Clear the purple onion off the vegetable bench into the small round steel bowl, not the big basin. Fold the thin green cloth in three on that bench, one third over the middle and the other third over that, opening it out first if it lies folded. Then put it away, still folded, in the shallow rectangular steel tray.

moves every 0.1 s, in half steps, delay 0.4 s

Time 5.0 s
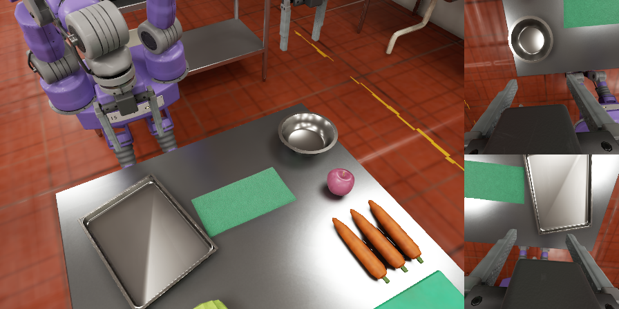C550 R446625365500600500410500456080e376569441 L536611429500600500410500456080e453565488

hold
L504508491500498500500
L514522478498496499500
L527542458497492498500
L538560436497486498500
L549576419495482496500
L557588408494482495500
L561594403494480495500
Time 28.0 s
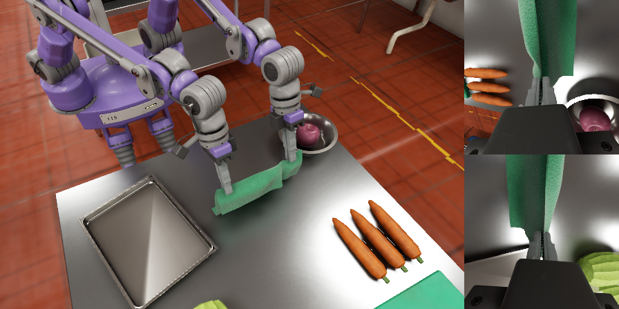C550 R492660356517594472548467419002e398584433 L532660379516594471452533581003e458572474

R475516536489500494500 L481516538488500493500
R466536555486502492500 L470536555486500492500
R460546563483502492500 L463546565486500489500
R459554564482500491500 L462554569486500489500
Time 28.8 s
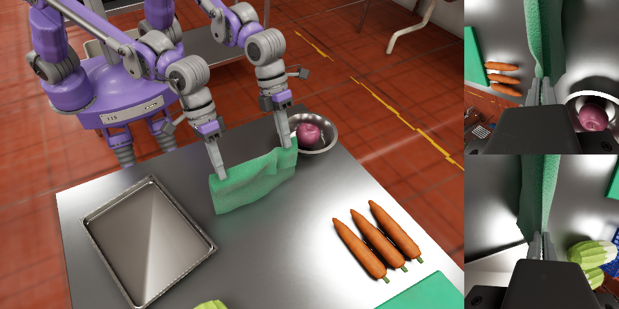C550 R485659367525586457544450425002e385571445 L526659390525586457457550575003e446564489

R464570561486502492500 L466572565486500489500
R466562555488502493500 L469562557487500490500
R469552547489500494500 L473550549492500494500
R473542542 L475540546497500498500
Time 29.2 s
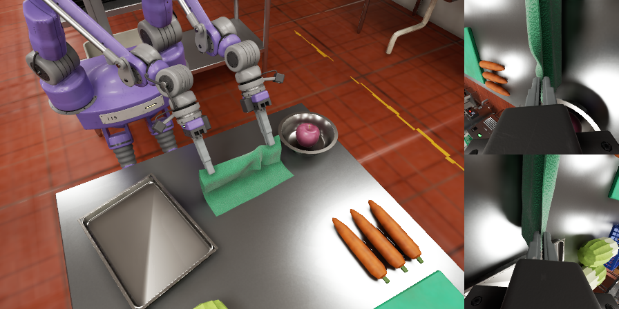C550 R477674380532578446539437433002e383569449 L517674404531578446460563567003e444563492

R475532539 L477532543
R477526533 L479526537
R482520527500502503509 L485520529500500500509
L494508515
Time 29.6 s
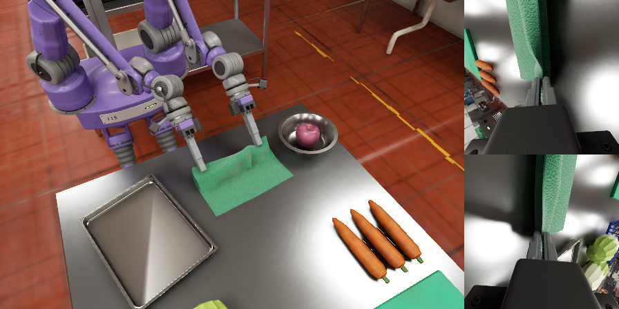C550 R471686391536571439536429439002e387570449 L511686414535571439464570561003e449564488

R500498500500500500517 L502498501501498498521
R504494495 L504492495
R501498498 L500498500503500502500
L500498500
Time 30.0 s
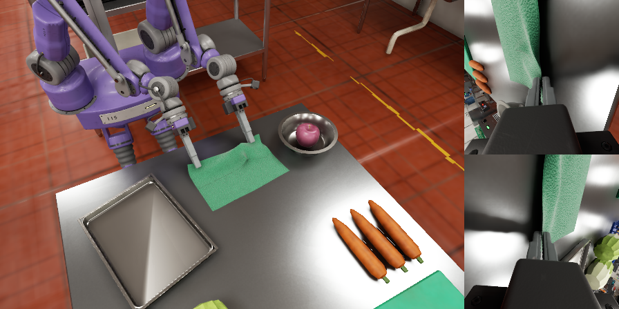C550 R466692399536570439536429439011e390572450 L507692423535570438464571561003e453567485

R499498502 L499498502
R494490511 L493490512
R487480523 L486480525
R483464530 L483464530
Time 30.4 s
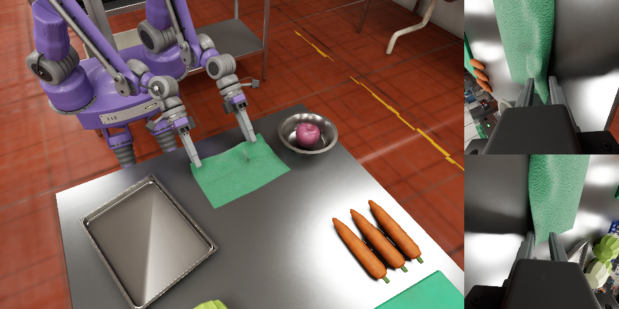C550 R467690398536570439535429439023e389571450 L507690422536570439464571561024e452566486

R485452526 L483452525
R490454517 L488454516
R495464506 L495464506
R500480500 L502480501
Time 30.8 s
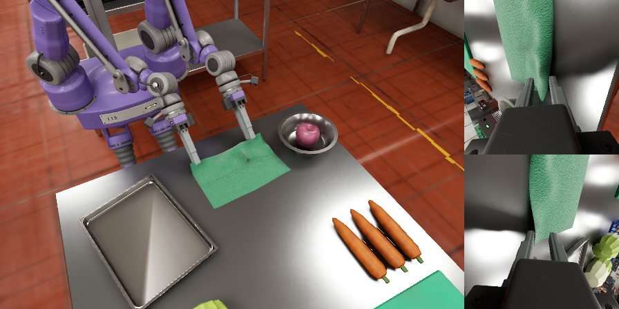C550 R465688400536571439535429439024e386569452 L506688424536571439464570561024e448564489

hold
hold
R500500500
R501500498503500502497 L500500497502500501497
